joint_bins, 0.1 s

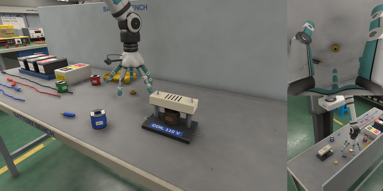R joints 17 54 90 0 36 -21, 616 -166 865, 0 0 -100, 100 8 0, 158, tips 0 -90 147, 111 -36 131, 53 72 147, -53 72 147, -108 -35 133. Torso joints 776. Base. Camera 95 -588 1128, 74 52 -42, 57 -82 -1

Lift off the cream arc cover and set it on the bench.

128 124 130 128 130 128 251 128 131 128 128 128 128 126 126 128 130 126 128 127 128 127 128 128 128 128
